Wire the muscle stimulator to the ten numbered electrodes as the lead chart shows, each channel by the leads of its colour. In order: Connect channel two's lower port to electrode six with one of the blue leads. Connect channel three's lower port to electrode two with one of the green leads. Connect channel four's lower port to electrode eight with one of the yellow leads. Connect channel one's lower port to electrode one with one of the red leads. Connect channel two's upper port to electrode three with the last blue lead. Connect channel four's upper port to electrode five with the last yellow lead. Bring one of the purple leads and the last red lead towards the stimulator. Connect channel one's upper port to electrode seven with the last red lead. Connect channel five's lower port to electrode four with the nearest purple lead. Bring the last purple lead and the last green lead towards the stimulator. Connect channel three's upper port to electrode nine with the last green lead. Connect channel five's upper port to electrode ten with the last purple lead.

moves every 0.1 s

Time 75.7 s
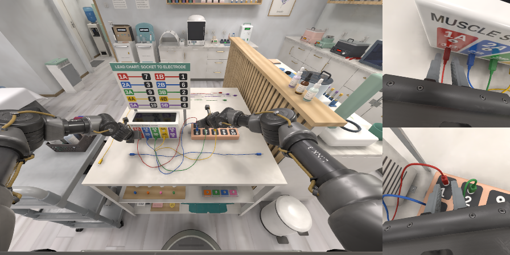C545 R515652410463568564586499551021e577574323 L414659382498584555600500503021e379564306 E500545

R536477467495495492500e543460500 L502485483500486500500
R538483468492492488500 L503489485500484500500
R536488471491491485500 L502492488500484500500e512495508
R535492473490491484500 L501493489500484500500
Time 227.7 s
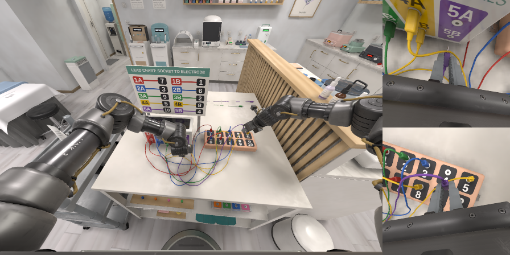C545 R582643385483589543590497544012e623552308 L490663362504584555600500492012e439564326 E500545

R496478516512500507500
R496492517514500509500
R496507515515500509500
R498520510513500508500
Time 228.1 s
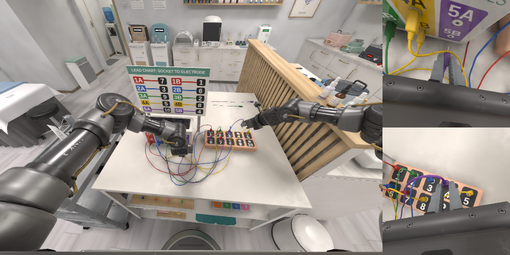C545 R581639392473577558590499543012e628556304 L490663363504584555600500492012e439564326 E500545

R499528505511500507500
R500527502508500505500 L500500500
R500522500506500503500
R499512499
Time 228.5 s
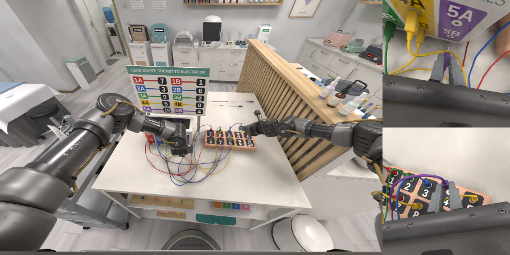C545 R580649393468568566590500543012e629567301 L490663363504584555600500492012e439564326 E500545

R500505499
R500500500
hold
hold
R500505500 L500501506
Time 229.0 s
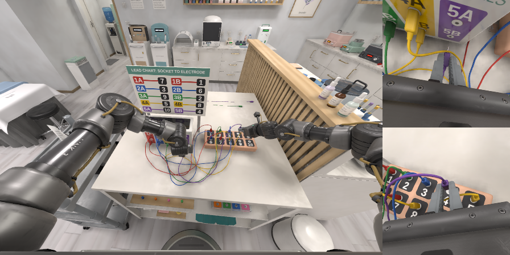C545 R580650393468567567590500543012e629568301 L490663363504584555600500492012e439564326 E500545

R500510500 L500502511
R500512500 L500502512
R499511500 L501500510500501500500
R499510500 L501499510
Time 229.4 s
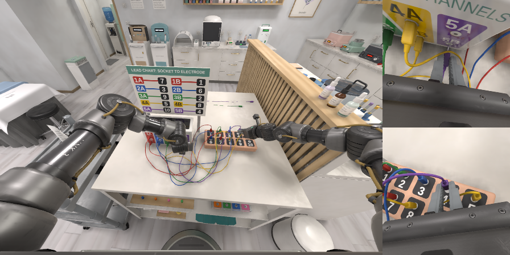C545 R580655393468567567590500543012e628571301 L490664367504584554600500492012e439564325 E500545

R499509500 L500499510
R500507500 L500500508
L500501506
hold
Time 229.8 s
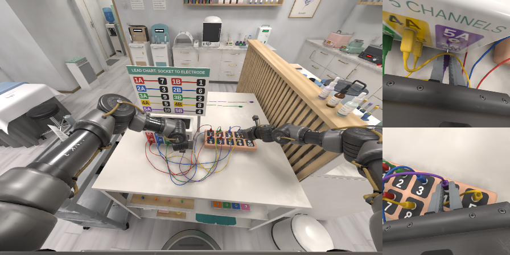C545 R581656394468566568590500543012e627573302 L490663369505584554600500491012e440564326 E500545

L500501504
hold
R500503500 L500501503
R499505500 L500500506
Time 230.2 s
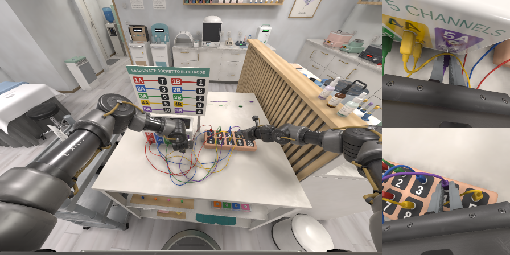C545 R581657394468566567590500543012e627573302 L490663370505584554600500491012e440564326 E500545

R499507500 L501500508
hold
hold
R499508500 L501500508
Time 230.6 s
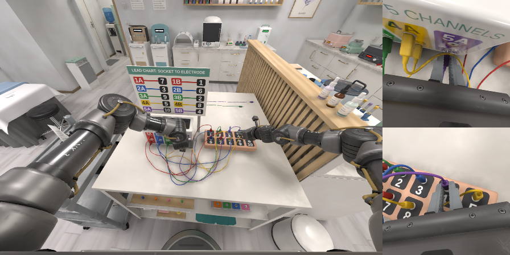C545 R581657394468566568590499543012e627574303 L491663371504584553600500491012e440564327 E500545

R499510500 L501500509
R499512500 L501500512
R499514501 L501500514
R499515501 L501500514
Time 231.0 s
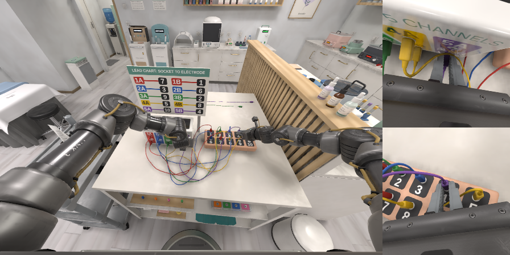C545 R581658395468565569590499543012e627575303 L491663372504585553600500491012e441565327 E500545

hold
hold
R500504500 L500500504
R500499500 L500500498
R500498500 L500500497
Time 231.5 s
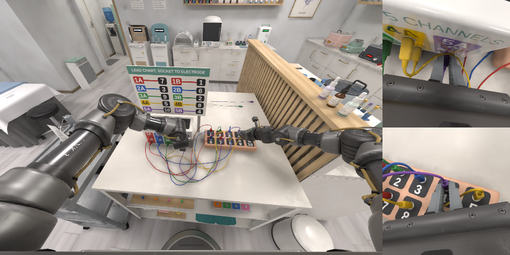C545 R580658393468566567590500543012e627574301 L491663371504584554600500492012e440564325 E500545

hold
hold
R500498500500501500510 L500500498500500500510
R500498500500500500509 L500500498499500500509
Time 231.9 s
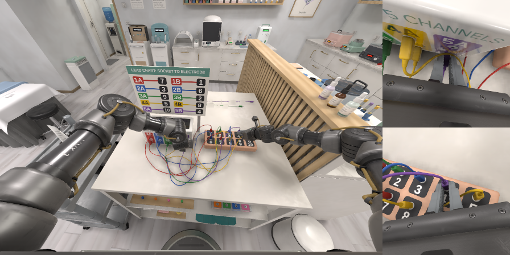C545 R580658393468567567590500543012e627574301 L490663371504584555600500492012e440564325 E500545

hold
R500499499
R501495495500501500500e504493499 L499495497
R504487487498502500500 L498486492
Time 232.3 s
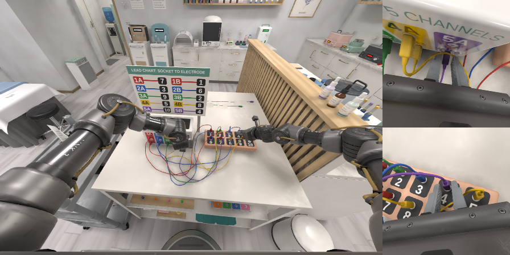C545 R580657392468567567590500543021e627572302 L490663370505584554600500492021e439564326 E500545

R504477478497504499500 L496476486
R500468470495506498500 L493467480500501500500e489472502
R493463466494507498500 L490462478e488467502
R488461465493507498500 L486460479500501500500
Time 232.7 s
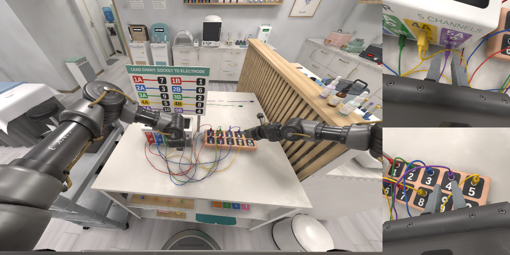C545 R580644382474572565593501536021e635561296 L488650363505584554600500491021e435553327 E500545

R482461466493507498500 L483459481499501500500
R478463468493507498500 L481460482499501501500
R474463469493506498500 L480460482499501501500
R473464470494506498500e483465515 L478460483e478464492
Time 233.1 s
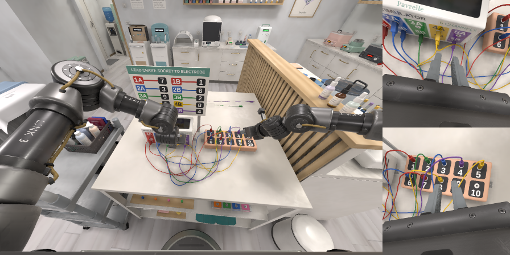C545 R572629367482578560596502527021e635550296 L481633355506584554599500489021e427539325 E500545

R471464471495506498500 L477460484499501500500e476462489
R468465471495505498500 L475460484
R467466472495504498500 L474461485499501500500
R466465473495504499500 L474460486
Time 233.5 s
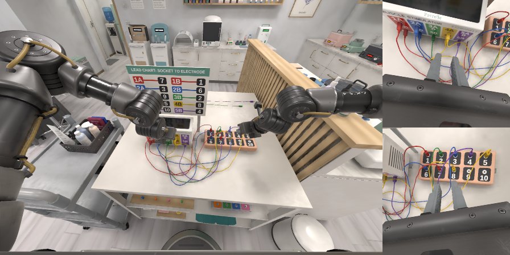C545 R560614355488582556598501520021e624534304 L471616348507584553599500487021e416524319 E500545

R467467474496504499500 L474462487499501501500
R467469475497504498500e455456514 L476465488
R471474478497503498500e458460509 L479471490
R476479483 L483477492
